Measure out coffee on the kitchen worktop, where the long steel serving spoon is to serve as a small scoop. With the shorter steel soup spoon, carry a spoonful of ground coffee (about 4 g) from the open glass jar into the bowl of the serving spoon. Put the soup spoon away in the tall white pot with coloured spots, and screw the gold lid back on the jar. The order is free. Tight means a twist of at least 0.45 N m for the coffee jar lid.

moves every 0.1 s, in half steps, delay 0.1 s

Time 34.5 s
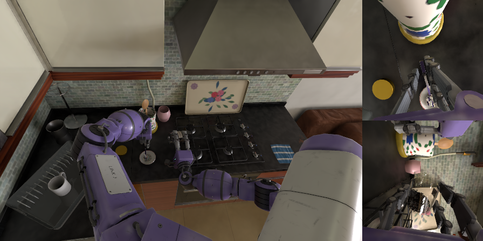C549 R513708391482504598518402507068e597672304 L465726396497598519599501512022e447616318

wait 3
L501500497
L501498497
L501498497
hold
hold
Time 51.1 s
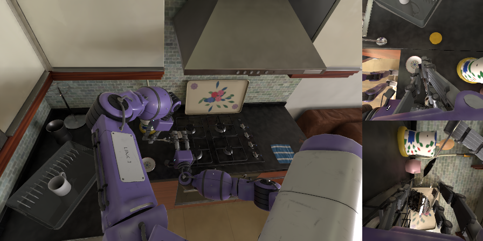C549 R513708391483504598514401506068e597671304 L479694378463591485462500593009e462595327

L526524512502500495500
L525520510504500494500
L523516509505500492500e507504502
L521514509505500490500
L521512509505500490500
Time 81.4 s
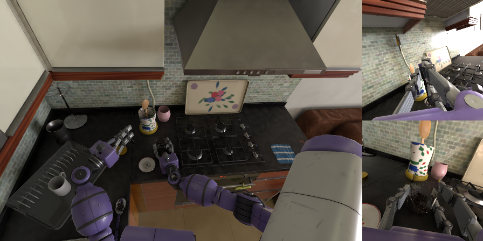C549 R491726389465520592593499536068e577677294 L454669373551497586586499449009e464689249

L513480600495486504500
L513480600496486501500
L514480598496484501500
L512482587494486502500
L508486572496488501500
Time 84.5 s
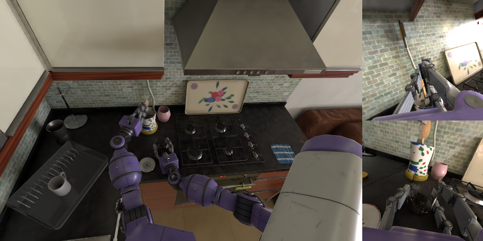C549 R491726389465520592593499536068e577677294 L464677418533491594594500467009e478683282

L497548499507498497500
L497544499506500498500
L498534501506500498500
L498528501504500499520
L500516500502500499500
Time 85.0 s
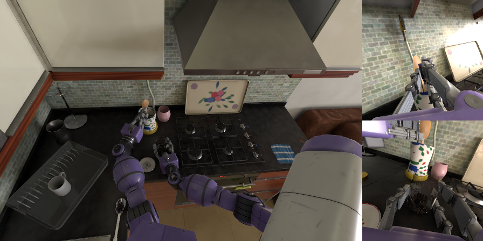C549 R491726389465520592593499536068e577677294 L464688417532483593595500468009e482682285

L499506503
hold
hold
hold
hold
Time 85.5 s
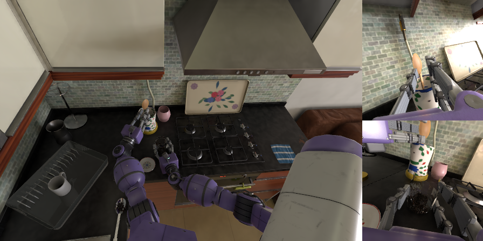C549 R491726389465520592593499536068e577677294 L464690417532483593595500468029e482681286

hold
hold
hold
hold
hold
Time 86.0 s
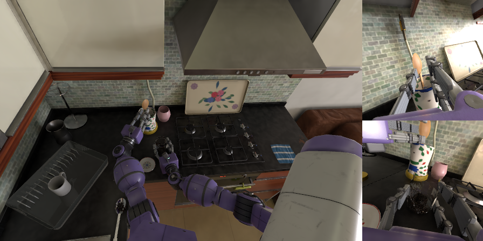C549 R491726389465520592593499536068e577677294 L464690417532483593595500468029e482681286

hold
hold
L499502498
L496498491
L492496479
L486490463
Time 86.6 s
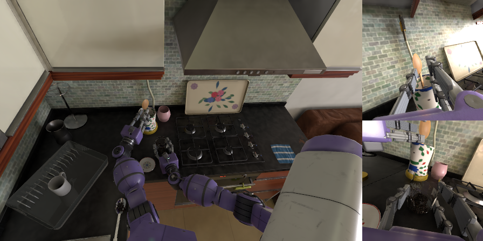C549 R491726389465520592593499536068e577677294 L464689415532483593595500468029e482682285

L481486451
L484486459
L490492474
L494498490
hold
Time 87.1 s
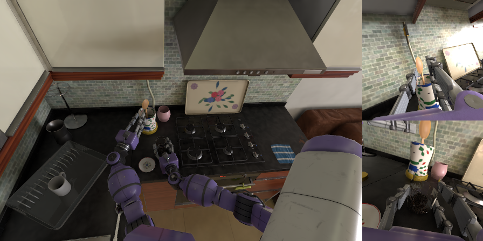C549 R491726389465520592593499536068e577677294 L460686405532483593595500468029e481687275

L498502501
hold
hold
hold
hold
hold
L499502503
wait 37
L496504500497502503540
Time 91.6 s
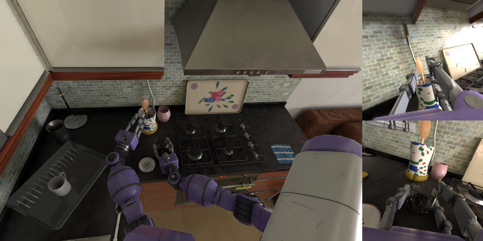C549 R491726389465520592593499536068e577677294 L460686405532483593595500468029e481687274

L493508498492504507540
L487512494483506513540
L486516491477508517540
L481516490475510518540
L481518490474510521540
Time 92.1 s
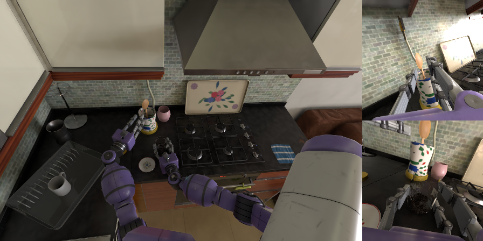C549 R491726389465520592593499536068e577677294 L458688403537496593593505464036e474687271

L481516490472510521535
L482516487472510521500
L482518487474510521500
L480518488474510521500
L480518488472510521500
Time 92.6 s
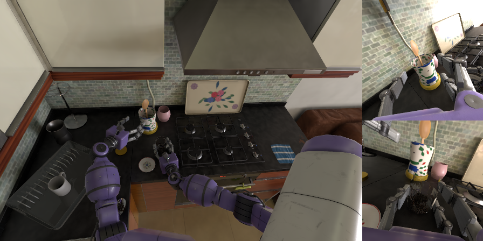C549 R491726389465520592593499536068e577677294 L453692400543527586587513453087e458682268

L480518488472510521500
L480518488474512521500
L480518488474512521500
L480518488472510521500
L480516488473510523500
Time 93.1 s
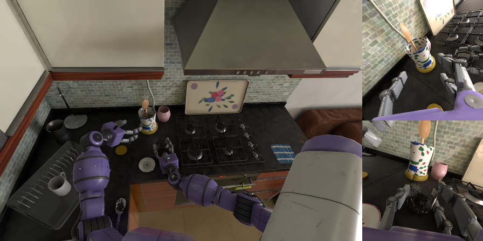C549 R491726389465520592593499536068e577677294 L448697396542556571579516441087e445673272

L480516488473510523500
L480516488474510521500
L480518486474510521500
L480516486472510521500
L480516488472510521500
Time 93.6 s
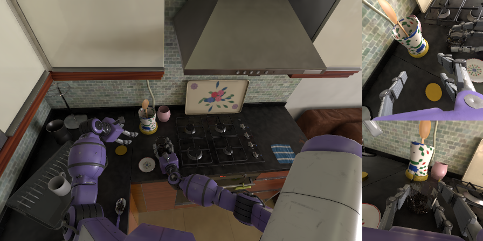C549 R491726389465520592593499536068e577677294 L443701392533580551569516430087e439663279

L480516488472510521500
L480516486472510521500
L478514487474508521500
L480516486474508521500
L480516486472510521500
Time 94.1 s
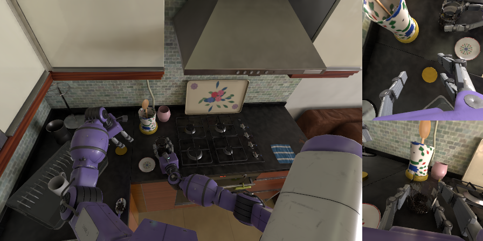C549 R491726389465520592593499536068e577677294 L437705388518595525560509421087e438653290

L480514488474510521500
L481514490476508520500
L486512492482506515500
L492506497489504511500
L495504498
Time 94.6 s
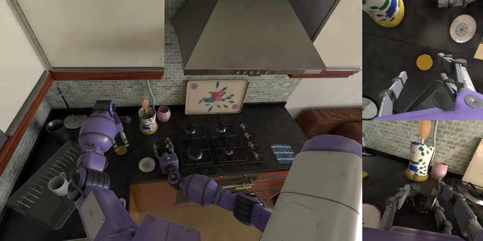C549 R491726389465520592593499536068e577677294 L432708385502600502552501415087e442647300

hold
hold
hold
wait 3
L501510502500500500497
L501522502
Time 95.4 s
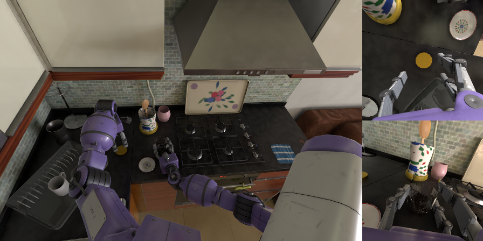C549 R491726389465520592593499536068e577677294 L432709384500600500552501414087e442646300

L501542502497500499500
L501558502
L501568504500502500500
L503570501
L501556502
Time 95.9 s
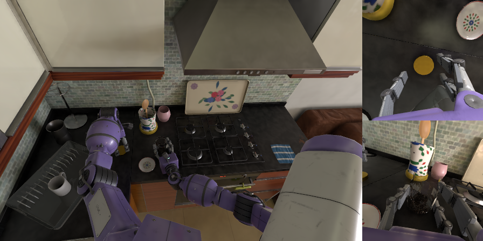C549 R491726389465520592593499536068e577677294 L432722384500600499551499414084e447649303

L501540502
L499524503
L501518502
L498510501
L498506501
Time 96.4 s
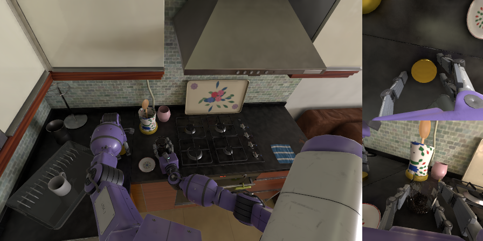C549 R491726389465520592593499536068e577677294 L432731384500600500551500414084e451650305

hold
L499502503500500500473
hold
hold
hold
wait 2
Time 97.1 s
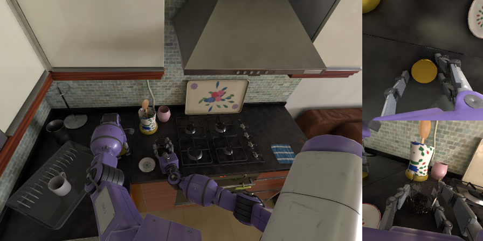C549 R491726389465520592593499536068e577677294 L432731384500600500551500414067e451650305

hold
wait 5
L500502500
L500494500
L499480503
L499458503
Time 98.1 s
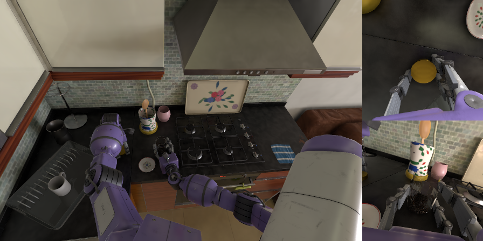C549 R491726389465520592593499536068e577677294 L432730384500600500551500414059e450651304

L501438502
L499422503
L501412502
L517420504e478476498
L536438505
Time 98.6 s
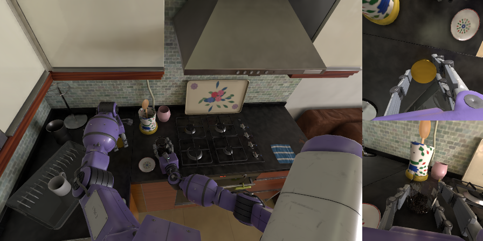C549 R491726389465520592593499536068e577677294 L433710384500600500551500414059e444648301

L564466510
L586490512
R503512501 L597502514
L598502516
L597502514
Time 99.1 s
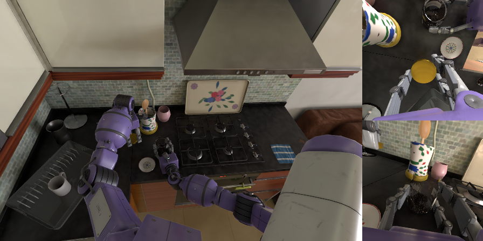C549 R491726389465520592593499536068e577677294 L454703387500600500551500414059e447649303

L597500514499500498500
R500512500 L599502513
L596504515
L584502513e540502521
L570502510e532500518
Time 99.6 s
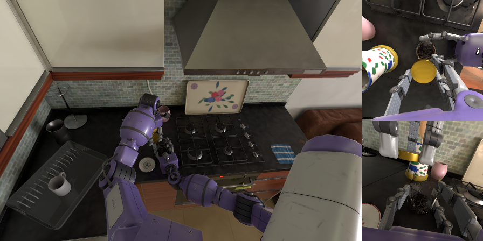C549 R491726389465520592593499536068e577677294 L481703390500600500551500414059e460652309

L548502507
L527502504
L512500504
hold
hold
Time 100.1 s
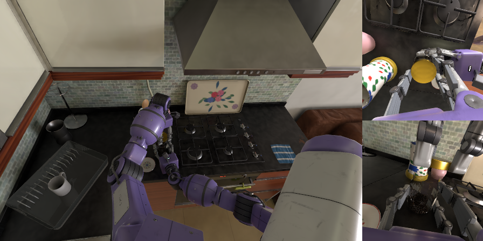C549 R491726389465520592593499536068e577677294 L490703391500600500551500414059e466653312

hold
hold
hold
hold
hold
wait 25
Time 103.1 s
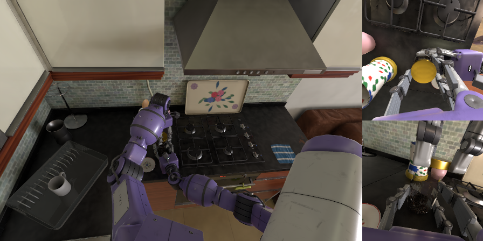C549 R491726389465520592593499536068e577677294 L490703391500600500551499414059e466653312

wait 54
L498510501
L496518501
L496526501501500502500
L496528501
L498526501
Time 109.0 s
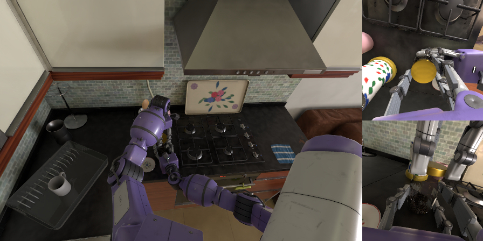C549 R491726389465520592593499536068e577677294 L490707391500600500551500414059e466653311

L500518500
L501512502
L499510503
hold
hold
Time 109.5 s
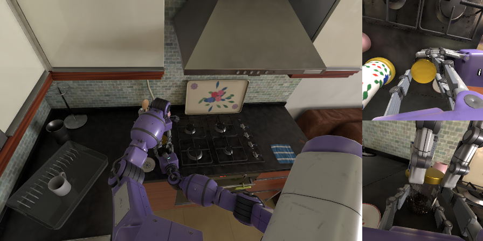C549 R491726389465520592593499536068e577677294 L490709391500600501551501414059e467655311

L498510501
hold
hold
hold
hold
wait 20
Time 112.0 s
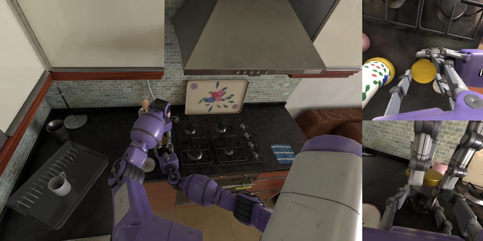C549 R491726389465520592593499536068e577677294 L489710391500600500551501414059e467655310

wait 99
L501502502500500500516
L501500502
hold
hold
hold
hold
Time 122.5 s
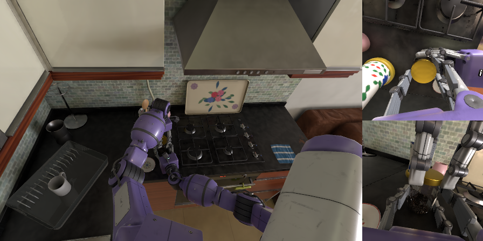C549 R491726389465520592593499536068e577677294 L490710391500600500551501414063e467655310

L498502501500504500500
L498500501500508500500
L498500501500516500500
L498500501500524500500
L499500503499528498500
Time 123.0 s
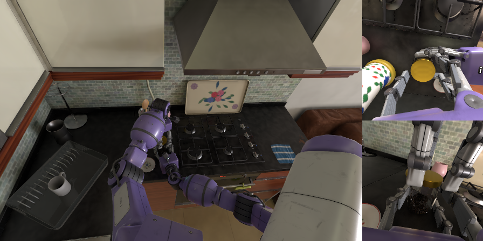C549 R491726389465520592593499536068e577677294 L490710391500600501545501411075e466655310

L499502503497530499500
L499502503498530501500
L499504503500526500500
L499504503500518500500
L498504501500512500500
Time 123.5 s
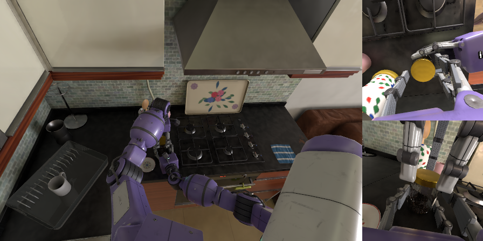C549 R491726389465520592593499536068e577677294 L490710391500600500519500402075e465653311

hold
hold
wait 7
L501502502500500500482
hold
hold
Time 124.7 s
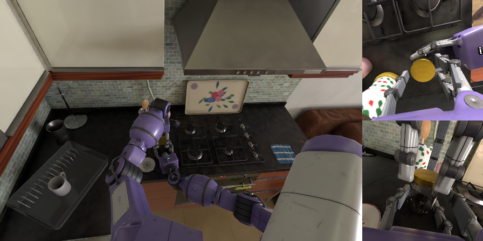C549 R491726389465520592593499536068e577677294 L490710391500600500514500401075e465653311

hold
hold
hold
R501512502
hold
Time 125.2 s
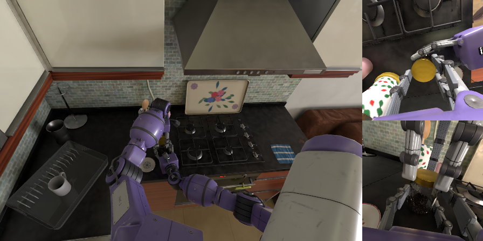C549 R491726389465520592593499536068e577677294 L490710391500600501514501401059e465653311

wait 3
L500504500498504501500
L500508500498508501500
L502508499499518498500
L502508499499528498500
L503508501498534501500
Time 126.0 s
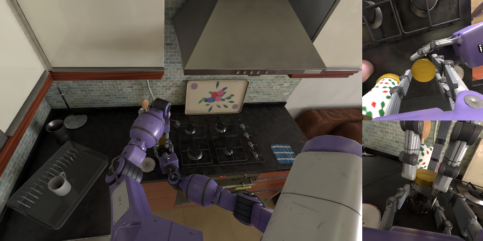C549 R491726389465520592593499536068e577677294 L490710391500600501507501400059e465653311

L503508501498536501500
L502508499499536498500e490492502
L502508499499538498500
L502508499497538499500
L503508501497536499500
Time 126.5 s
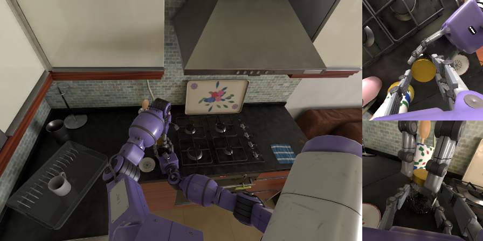C549 R491726389465520592593499536068e577677294 L490710391500600501474501403059e463651312

L503508501499536498500
L502508499500536500490
L502508499498536501490
L503506501497536499490
L502506499497536499500
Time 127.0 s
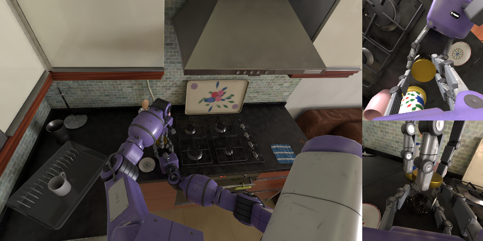C549 R491726389465520592593499536068e577677294 L490710391499600501444500417059e462649312

L502506499498538501500
L502504499500538500500
L503504501498536501500
L503504501498536501500
L502504499500536500500
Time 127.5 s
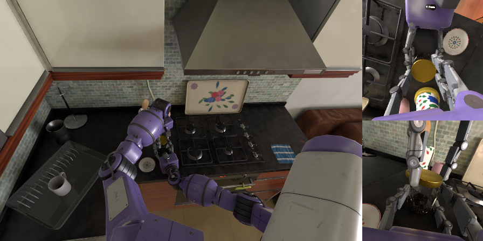C549 R491726389465520592593499536068e577677294 L490710391500600500419500441058e461648312

L502504499500536500500
L503504501498536501500
L503504501498536501500
L503504501498538501500
L502504499498538501500
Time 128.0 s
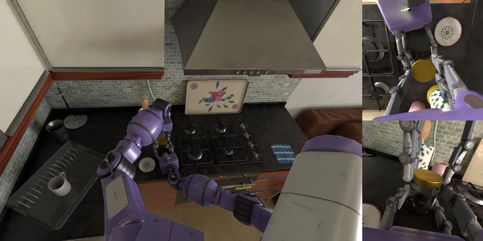C549 R491726389465520592593499536068e577677294 L490710391500600501404500471058e459647313

L502504499498536501500e493488505
L502504499498536501500
L502504499498538501500
L502504499498538501500
L502504499498536501500
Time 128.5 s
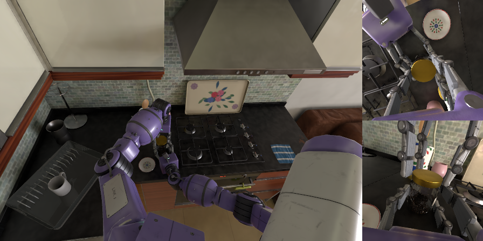C549 R491726389465520592594499535068e577677294 L490710391500600501400500504058e458644313

L502504499498528501500
L503504501498520501500
hold
R502512499 L504504499
hold
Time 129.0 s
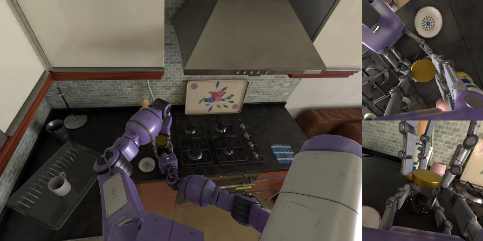C549 R491726390469520593595499532068e575677293 L490710391500600500402500521059e457644313

hold
hold
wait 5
R502510499496490500527 L504504499500512500528
R502508499
R502506499 L504502499
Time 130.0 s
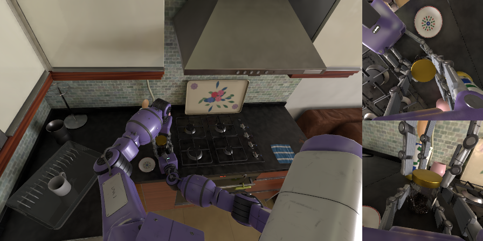C549 R490726390468520593595500533069e575677293 L490710391500600501402499521059e457644313

R504504500497494499500 L504500499
L500498500
R501502497 L498494501
R503498490 L498490501
R508492482 L500482500
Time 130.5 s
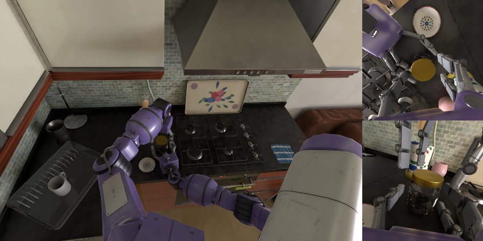C549 R491726389465521591593500536095e578678294 L491709391500600501403499526087e457643313

R515482466498500501500 L499464498
R519470454496500500500 L492450497
R517456455487500494500e558512489 L470446488
R515446462477500491500e552498506 L450450481
R511444468473500491500 L443458479
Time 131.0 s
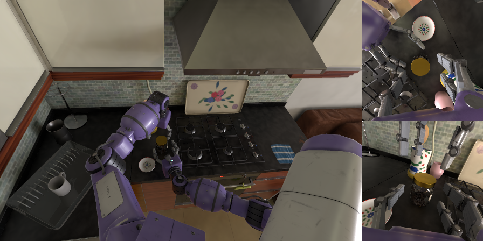C549 R495719380466526590593500536095e589682290 L488699390499600501403499526087e452639313

R510450470472500489500 L448470481497500499500
R507462478479500491500 L465482486
R504476488487500494500 L477490491
R502492495
hold
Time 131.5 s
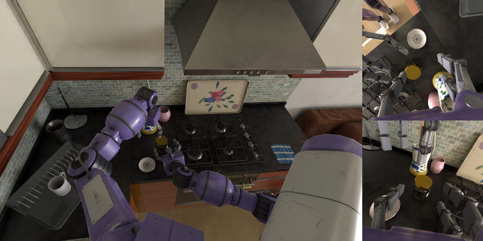C549 R497707373468547582593500536095e596679294 L476691385500600500403500526087e443636308

L500502500
L500500500
hold
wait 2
L502500499
hold
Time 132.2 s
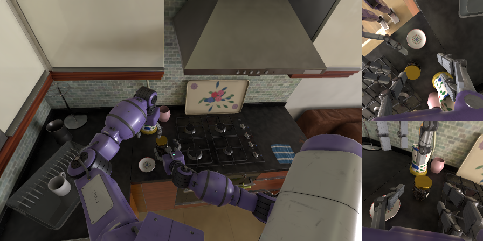C549 R497707373469547583593500536095e596678295 L476690385500600500403500526087e443635308

hold
hold
hold
hold
hold
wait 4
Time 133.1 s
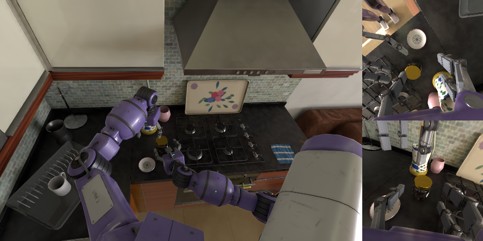C549 R497707373469547583593500536095e596678295 L476690385500600500403500526087e443635308

hold
hold
hold
hold
hold
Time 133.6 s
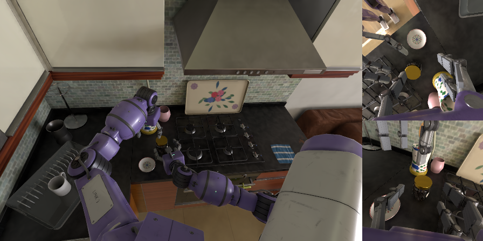C549 R497707373469547583593500536095e596678295 L476690385500600500403500526087e443635308

hold
hold
hold
hold
hold
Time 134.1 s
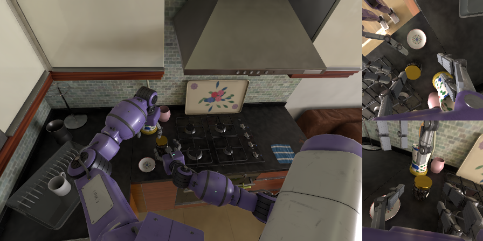C549 R497707373469547583593500536095e596678295 L476690385500600500403500526087e443635308

done
